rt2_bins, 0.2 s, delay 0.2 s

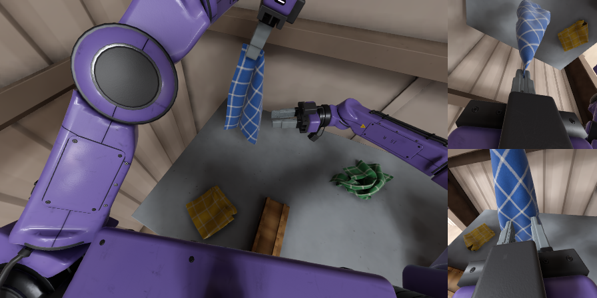R 524 -102 215, -4 98 -21, 100 4 1, 34. L 520 3 422, 4 30 -95, -100 5 -3, 2. Base. Head 9 56. Camera 120 10 601, 55 8 -83, 15 -99 0

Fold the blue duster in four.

0 128 128 128 128 128 128 164 128 128 128 128 128 128 247 128 128 128 128 128
